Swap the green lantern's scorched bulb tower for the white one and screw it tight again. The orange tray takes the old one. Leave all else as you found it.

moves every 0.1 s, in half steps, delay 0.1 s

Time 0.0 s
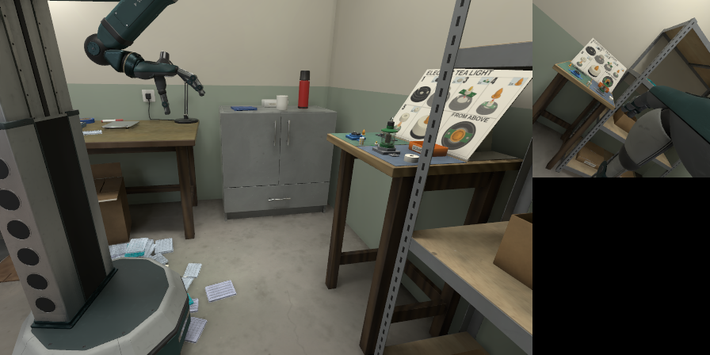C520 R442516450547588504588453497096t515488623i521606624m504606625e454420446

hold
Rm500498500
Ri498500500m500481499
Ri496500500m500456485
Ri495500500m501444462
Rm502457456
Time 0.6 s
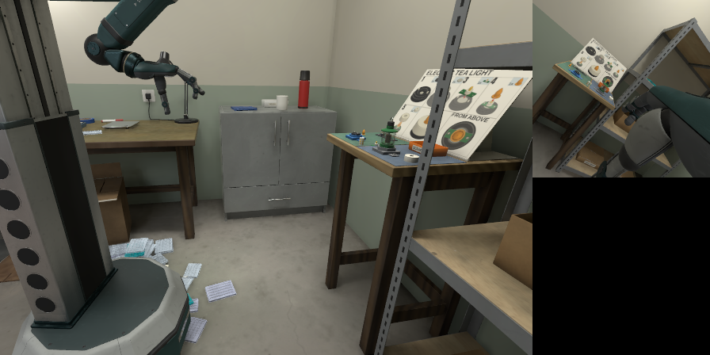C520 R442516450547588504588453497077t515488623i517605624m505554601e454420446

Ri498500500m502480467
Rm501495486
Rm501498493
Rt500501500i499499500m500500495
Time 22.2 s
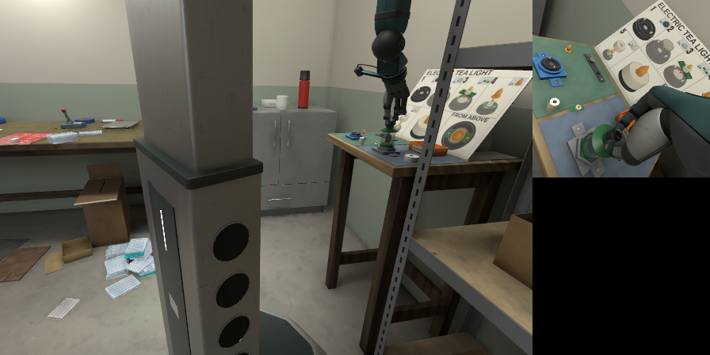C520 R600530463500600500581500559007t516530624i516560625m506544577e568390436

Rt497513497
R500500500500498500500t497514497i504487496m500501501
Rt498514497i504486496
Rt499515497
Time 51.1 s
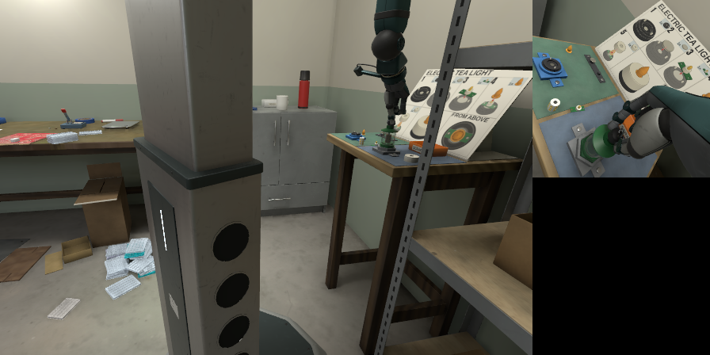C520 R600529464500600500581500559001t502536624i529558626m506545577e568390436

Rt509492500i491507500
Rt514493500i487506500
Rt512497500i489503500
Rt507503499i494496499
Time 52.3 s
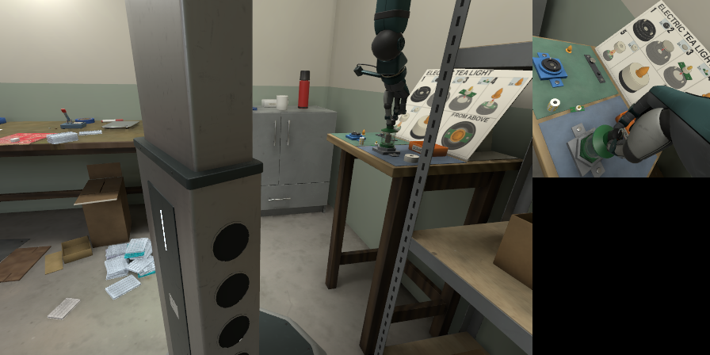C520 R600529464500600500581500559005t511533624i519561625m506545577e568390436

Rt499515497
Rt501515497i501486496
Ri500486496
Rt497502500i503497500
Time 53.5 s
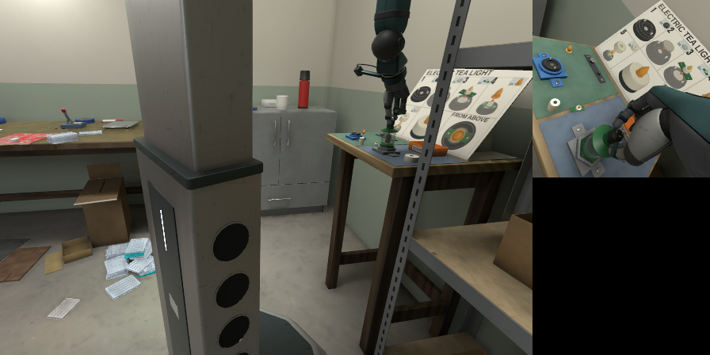C520 R600529464500600500581500559013t514528624i517566625m506545577e568390436

Rt502514497i501486497
Rt498513497i502486497
Rt497512497
hold
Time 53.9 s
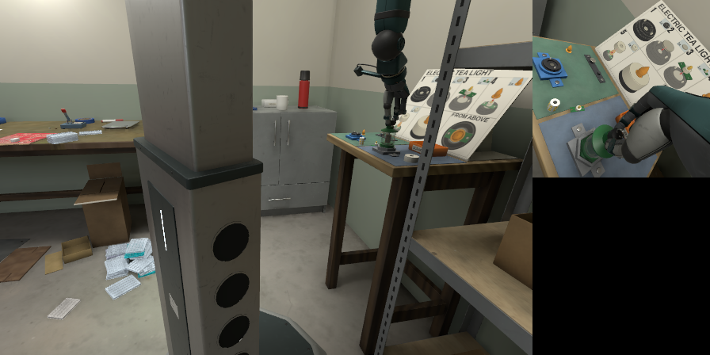C520 R600529464500600500581500559006t516532624i516562625m506545577e568390436

Rt497512497i503487496
Rt498513497i504487496
Rt498514497i505486496
Rt499515497
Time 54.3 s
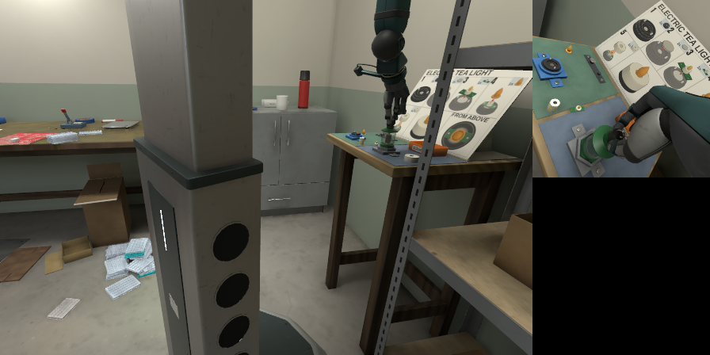C520 R600529464500600500581500559005t511533624i519561626m506545577e568390436

Rt500515497i502486496
Rt501515497i500486496
Rt497503500i503497500
Rt496500500i503500500
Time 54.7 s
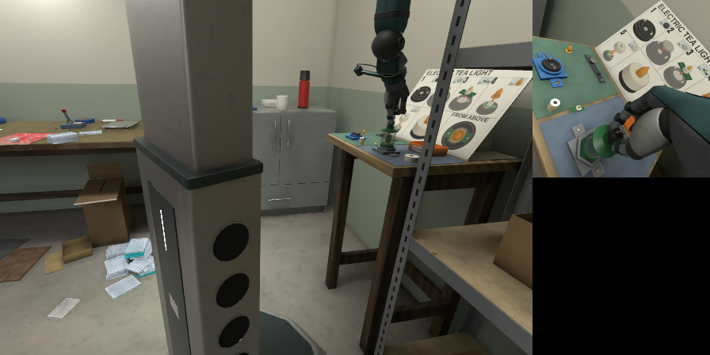C520 R600529464500600500581500559000t505537624i525558626m506545577e568390436

Rt495498500i504502500
Rt498497499i502503499
Rt504494500i497505500
Rt511493500i491507500
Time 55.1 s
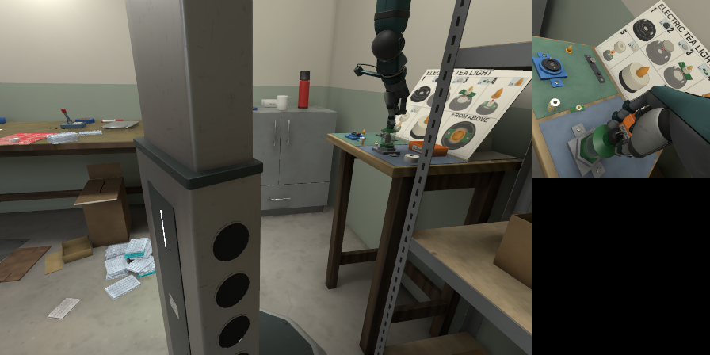C520 R600529464500600500581500559003t501535624i529560626m506545577e568390436

Rt514493500i487506500
Rt511498500i490502500
Rt506504499i495495499
Rt503512498i500488498
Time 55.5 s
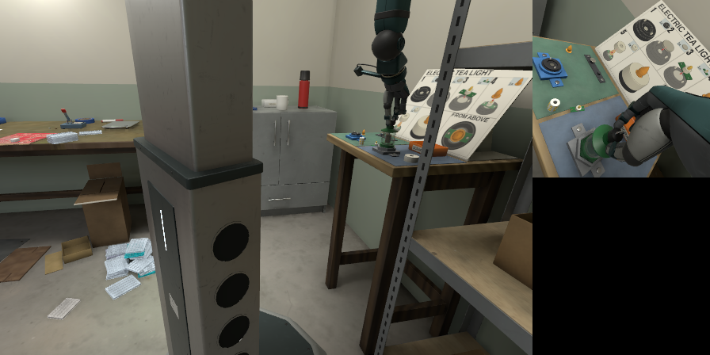C520 R600529464500600500581500559011t516529624i516565626m506545577e568390436

Rt501515497i501485497
Rt498512497i502487497
Ri502487496
Rt497512496i503487495
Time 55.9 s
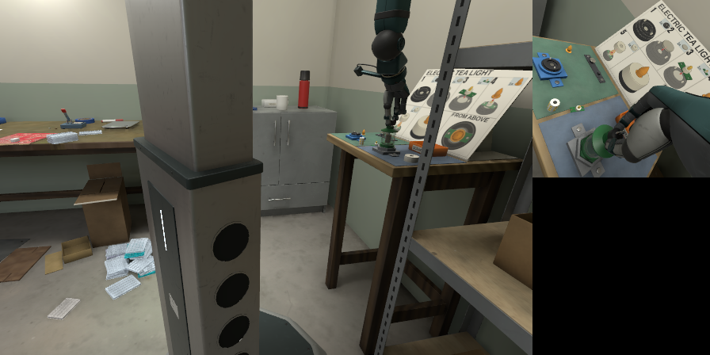C520 R600529464500600500581500559006t515533624i516562626m506545577e568390436

Rt497513496i504486495
Rt497514497
Rt498515497i504486496
Rt500515497i503486496
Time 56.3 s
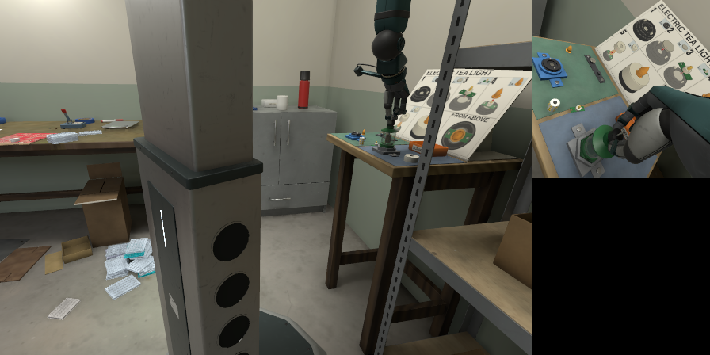C520 R600529464500600500581500559004t509534624i521560626m506545577e568390436

Rt502515497i502486496
Rt503514497i499486496
Rt497501500i502499500
Rt495498500i504501500
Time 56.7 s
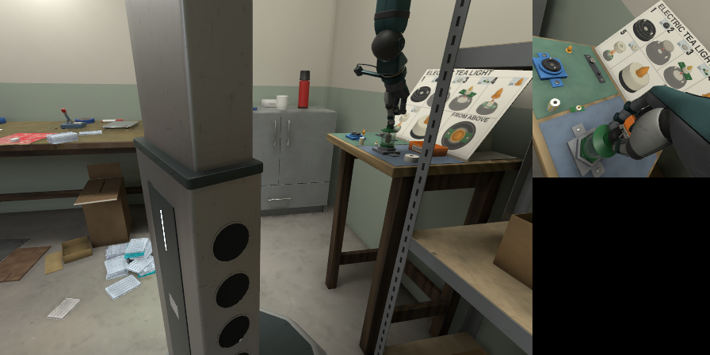C520 R600529464500600500581500559000t505537624i526558626m506545577e568390436

Rt496497500i504502499
Rt501495500i500505500
Rt508493500i493507500
Rt513493500i487507500
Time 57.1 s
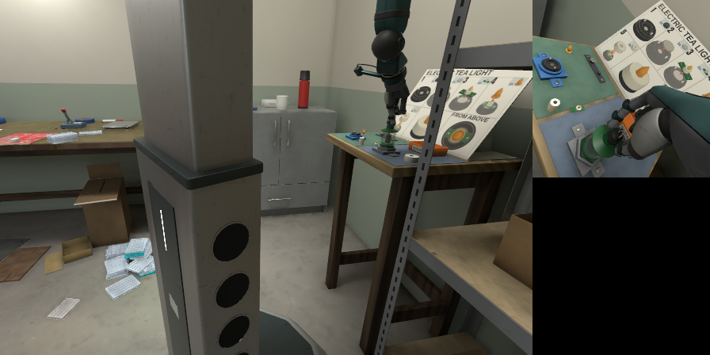C520 R600529464500600500581500559004t502534624i528561625m506545577e568390436

Rt513495500i488504500
Rt509501499i493498499
Rt504509498i498490498
Rt501514497i501485497
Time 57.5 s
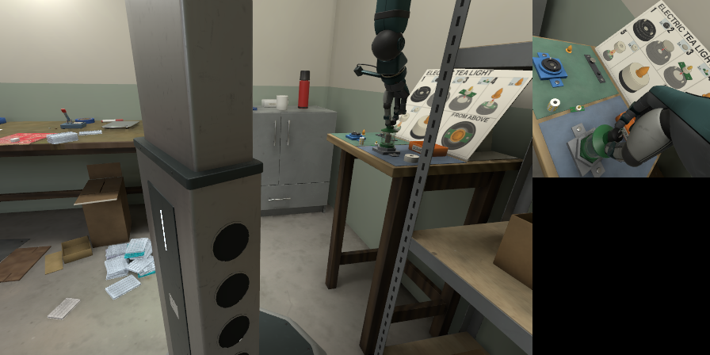C520 R600529464500600500581500559008t517531623i516563625m506545577e568390436

Rt498513497i502486497
hold
Rt497512497
Ri503487496
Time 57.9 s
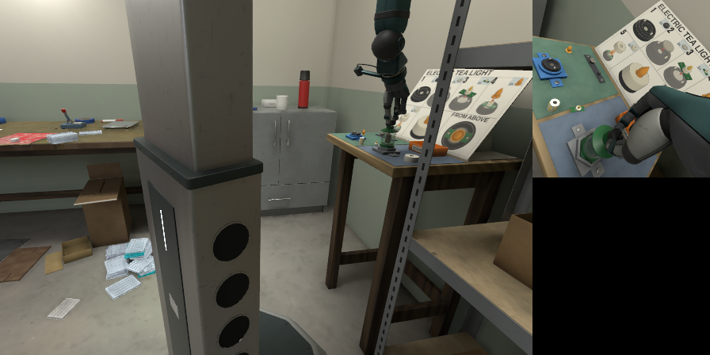C520 R600529464500600500581500559006t515532624i516562626m506545577e568390436

Rt498513497
Ri504487496
Rt499514497
Ri503486496
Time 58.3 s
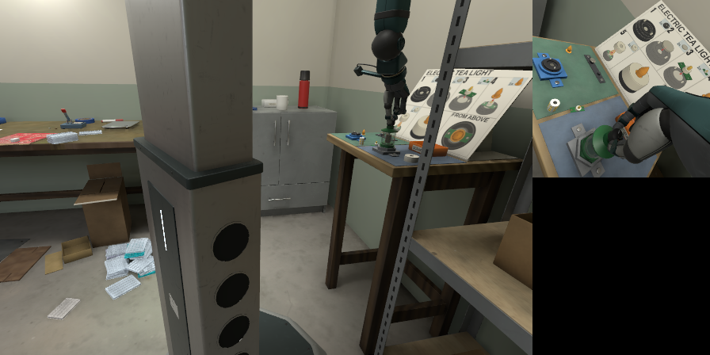C520 R600529464500600500581500559004t510534624i520561626m506545577e568390436

Rt501514497
Rt498500500i502499500
Rt498497500i502502500
Rt497496500i502504500
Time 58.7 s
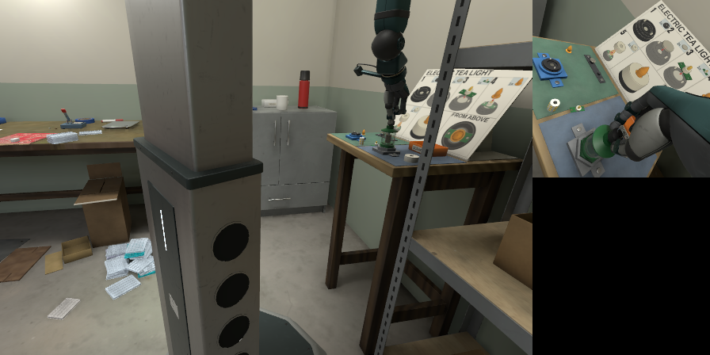C520 R600529464500600500581500559003t507534624i524560626m506545577e568390436

Rt499496500i500504500
Rt504496500i496504500
Rt509496500i492504500
Rt511497500i491502500
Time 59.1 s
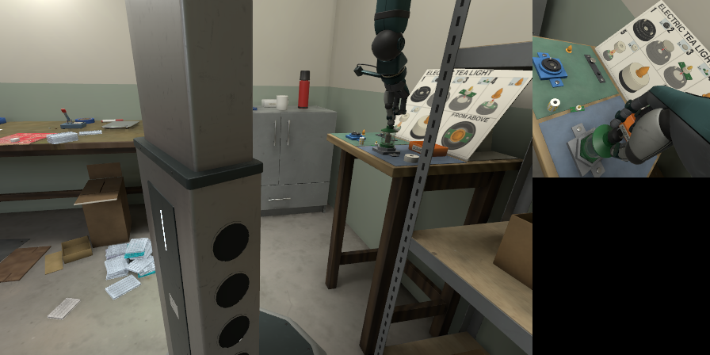C520 R600529464500600500581500559010t508530624i523565626m506545577e568390436

Rt508501499i494499499
Rt504507499i498493499
Rt501513497i501487497
Rt500514497i502485497
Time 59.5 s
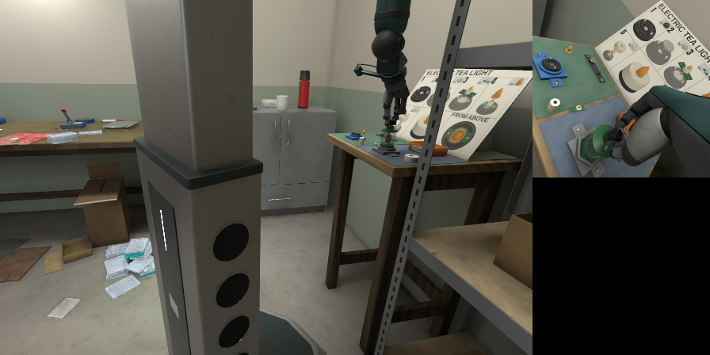C520 R600529464500600500581500559007t517532624i516563625m506545577e568390436

Rt497512497
hold
hold
hold
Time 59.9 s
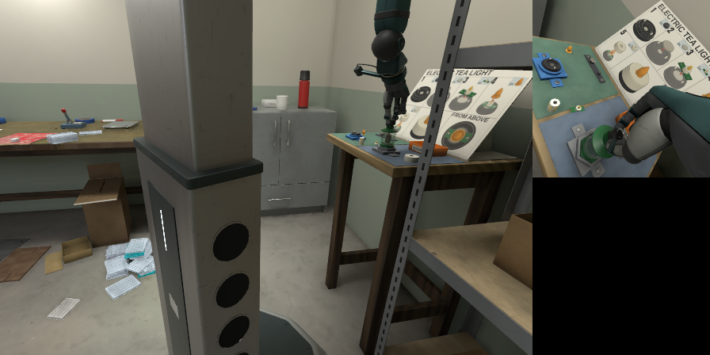C520 R600529464500600500581500559006t515532624i516562626m506545577e568390436

hold
Rt499512497i502487496
hold
Ri503487496
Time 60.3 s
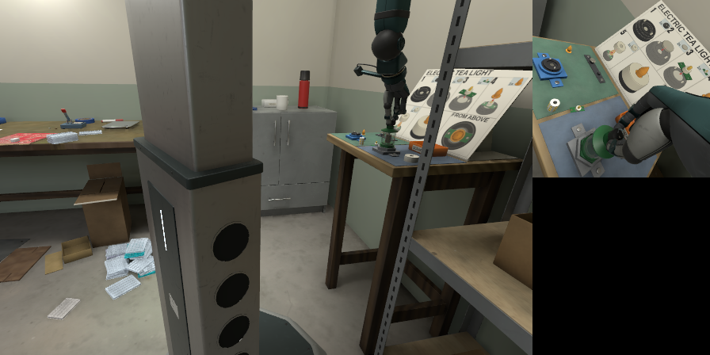C520 R600529464500600500581500559006t514532624i516562626m506545577e568390436

hold
Rt500498500i501502500
Rt500495500i500505499
hold
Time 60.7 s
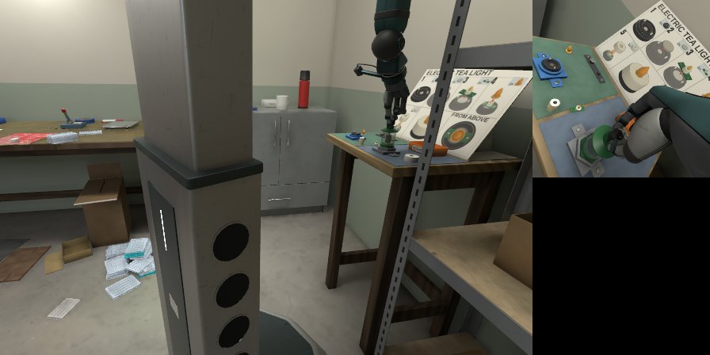C520 R600529464500600500581500559007t513531624i518563626m506545577e568390436

Rt501497500i499503500
Rt503498500i498501500
Rt504499500i497500500
Rt503501500i498499500
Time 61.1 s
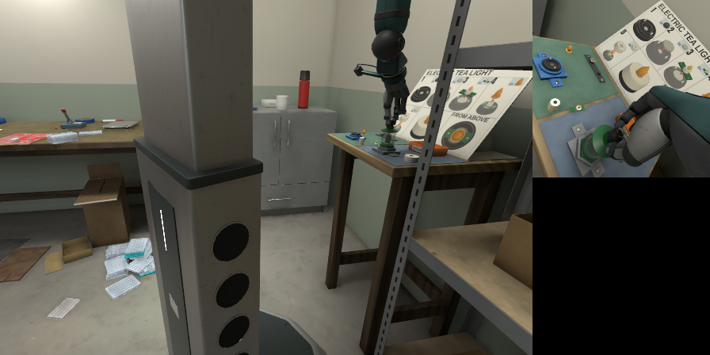C520 R600529464500600500581500559013t515527624i516566625m506545577e568390436

Rt502505499i500495499
Rt500511498i501489498
Rt500515497i502485497
Rt498513497i502487497
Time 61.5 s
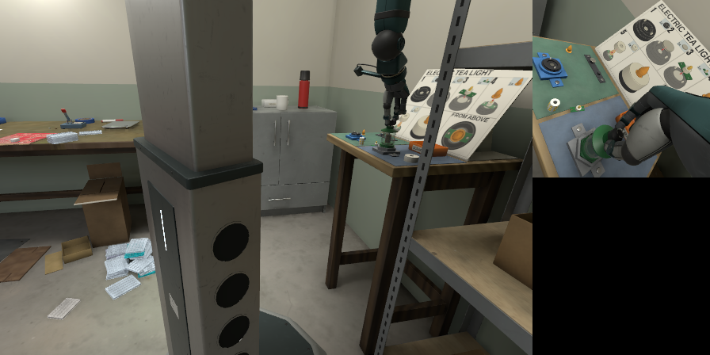C520 R600529464500600500581500559007t517532624i516562625m506545577e568390436

Rt498512497
Rt498511497
hold
hold
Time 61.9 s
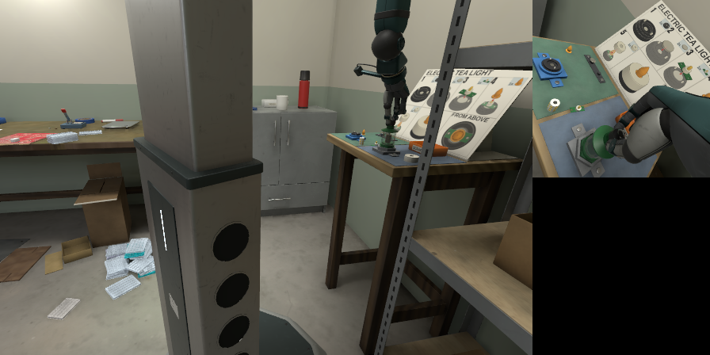C520 R600529464500600500581500559006t515532624i516562626m506545577e568390436

hold
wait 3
Rt502511497i501489497
Rt502504499i500496499
Rt501497500i499503500
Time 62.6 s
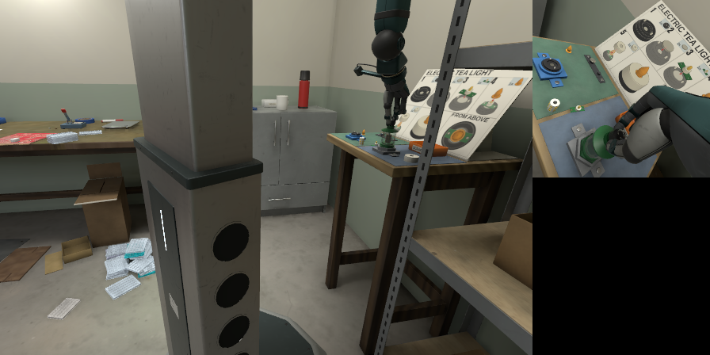C520 R600529464500600500581500559006t515532624i516562626m506545577e568390436

Rt501495500i500505500
Rt500496500
hold
hold
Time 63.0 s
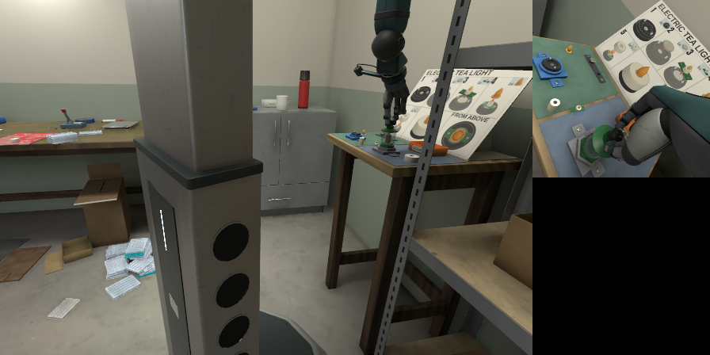C520 R600529464500600500581500559013t516528624i516566626m506545577e568390436

hold
Rm500500499
Ri499500500m500499498
hold
Rt499499500i499501500
R500496500m500499499
R501492502t499504500i500494500m500499499
hold
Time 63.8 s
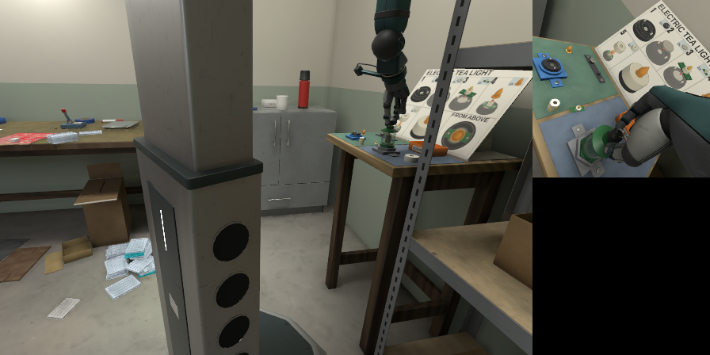C520 R600529464500600500581500559013t515527624i515566626m506544575e568389436

Ri500493500
Ri500497499
Rt501503499i501494498m500500499
Rt501507498i501491497m500500497
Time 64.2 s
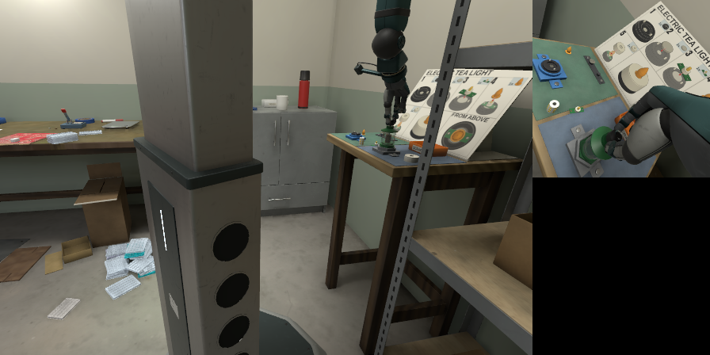C520 R600528464500600500581500559008t515529624i515561625m506544574e568389436

R500498500t502511497i502489497
R500494500t501511497m500500497
R500488500m500500497
Rm500500497
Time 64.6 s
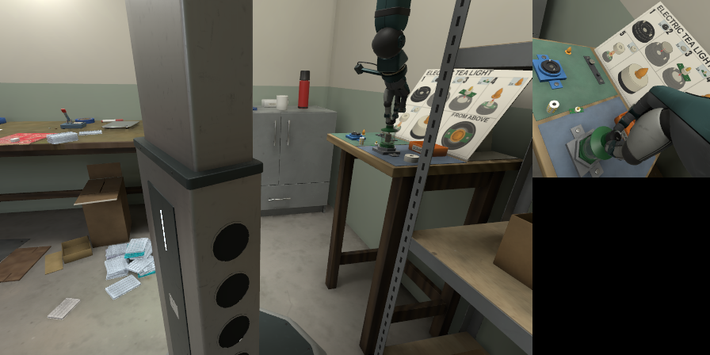C520 R600527464500600500581500559007t515530624i516560626m506544571e568388436

Rm500500497
R499500498
Rm500500497
hold
R500502500
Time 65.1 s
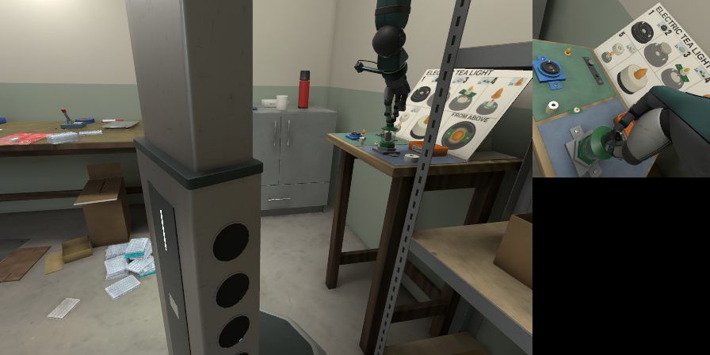C520 R600527464500600500581500559007t515530624i516560626m506544567e568387436

R500506500m500500497
R500508500
R500508500
Rm500501498
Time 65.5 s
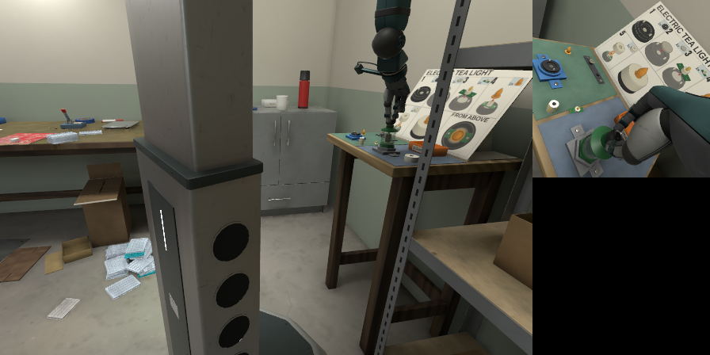C520 R600529464500600500581500559007t515530624i516560626m506544564e568389436

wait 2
Rt501504499i501497499m500499502
Rt500496500i500504500m500499503
Rt498495500i501504500m500499504
Rt494497500i506502500m500500503
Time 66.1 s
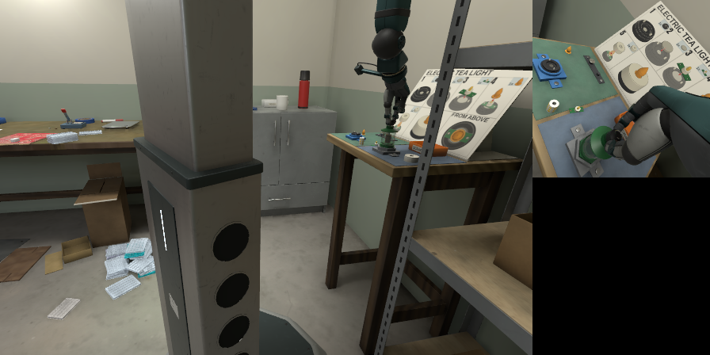C520 R600529464500600500581500559009t515529624i516563626m506544565e568389436

Rt489502500i511498500m500500503
Rt487506500i512494500
Rt491507500i508493500
Rt498508500i502493499m500500501
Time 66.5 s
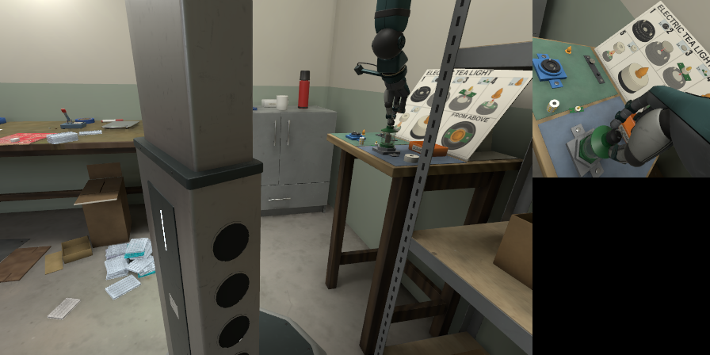C520 R600529464500600500581500559007t503530624i528561626m506544568e568389436

Rt505509499i496491498m500500501
Rt508510499i494490497
Rt508505499i495493498m500500501
Rt507504500i496494498
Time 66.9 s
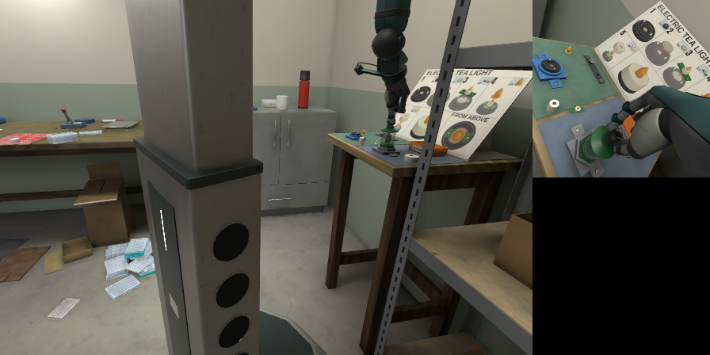C520 R600529464500600500581500559000t504536624i527555626m506544569e568389436

hold
Ri497494498m500500501
Rt507506499
Ri497494498
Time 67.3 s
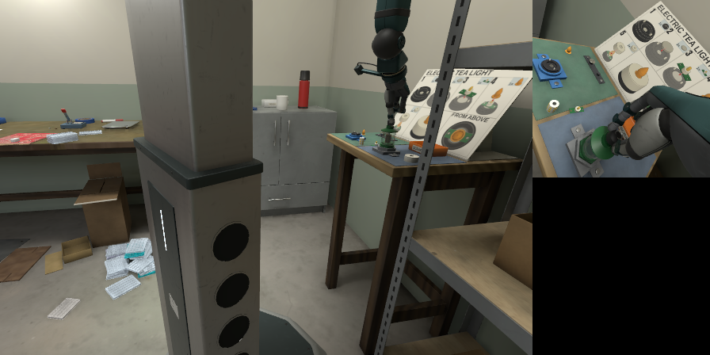C520 R600529464500600500581500559001t505534625i525556626m506544570e568389436

hold
Ri497494497
Rt507506498
Rt500499500i500501500
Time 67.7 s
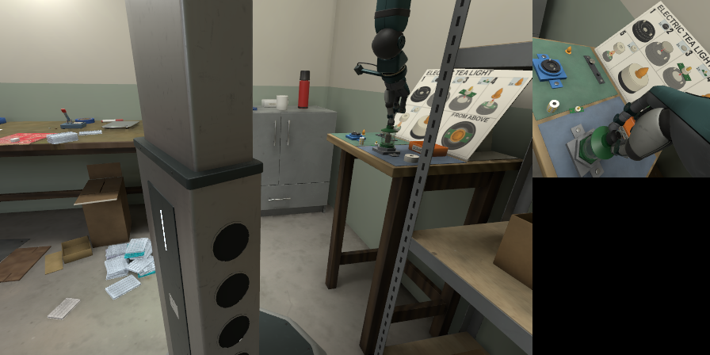C520 R600529464500600500581500559002t506534625i524557626m506544571e568389436

Rt498497500i503503500
Rt497497500i503503500
Rt497498500i503502500
Rt497500500i503500500
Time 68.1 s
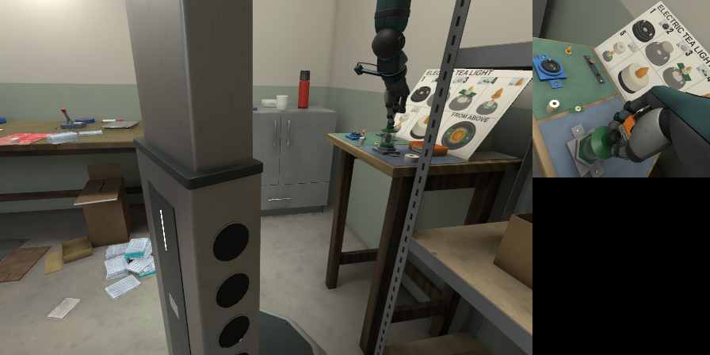C520 R600529464500600500581500559006t504531624i527560626m506544571e568389436

Rt496502500i503498500
Rt497503500i503497500
Rt500504499i500496499
Rt505507499i497493498
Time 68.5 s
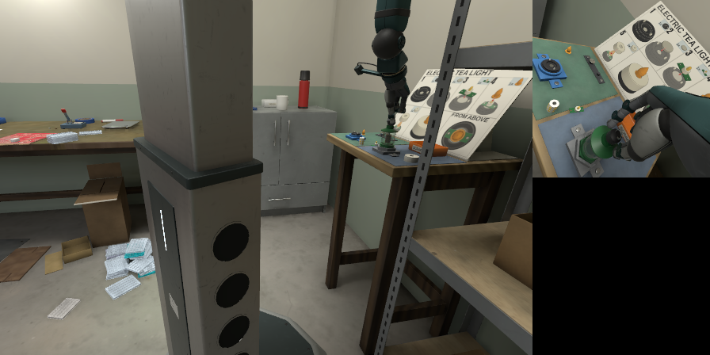C520 R600529464500600500581500559004t500532624i530559626m506544571e568389436

Rt508509499i494490498
Rt509506500i495493498
hold
Ri496494498
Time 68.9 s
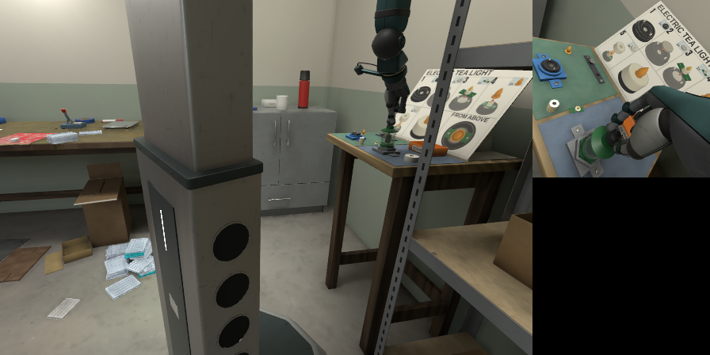C520 R600529464500600500581500559000t505536624i527555626m506544571e568389436

hold
Rt506505499i497494498
hold
hold
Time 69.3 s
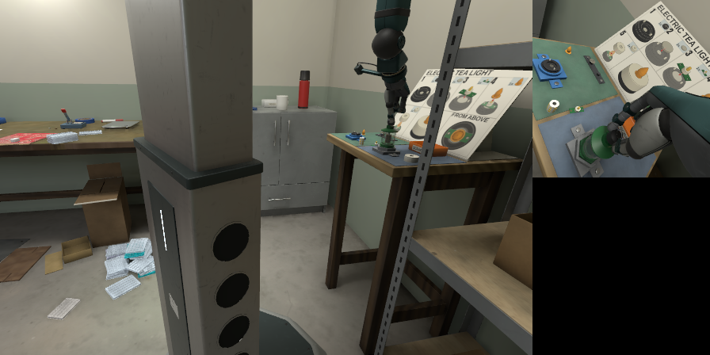C520 R600529464500600500581500559000t505535624i526556626m506544571e568389436

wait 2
Rt504508499i497492497
Rt501504499i499496498
Rt497500500i502501500
Rt496497500i504503500
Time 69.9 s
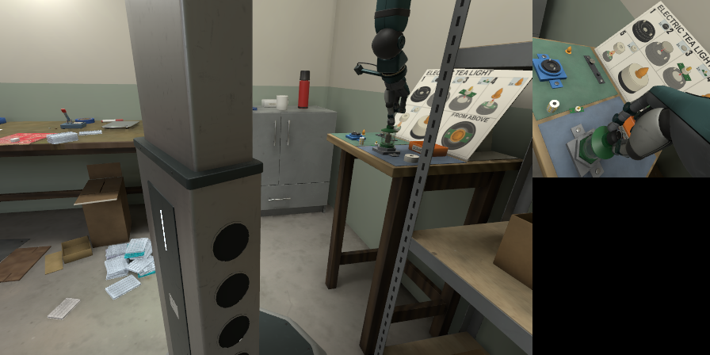C520 R600529464500600500581500559000t504535624i527556626m506544571e568389436

Rt499495500i501505500
Rt504493500i496506500
Rt510493500i490507500
Rt512495500i489505500
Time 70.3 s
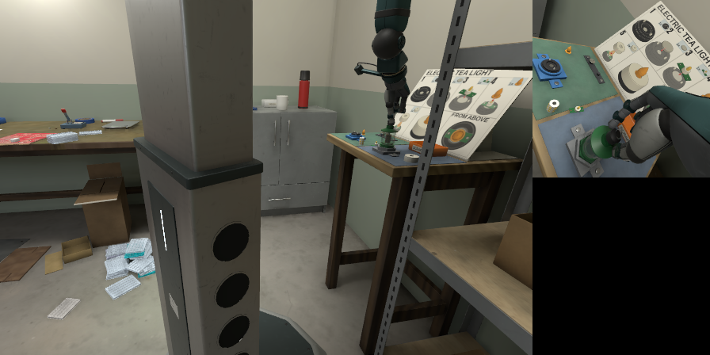C520 R600529464500600500581500559010t506529624i524562626m506544571e568389436

Rt499501500i501500500
Rt502501500i497502500m500500503
Rt503500500i497502500m500500504
hold
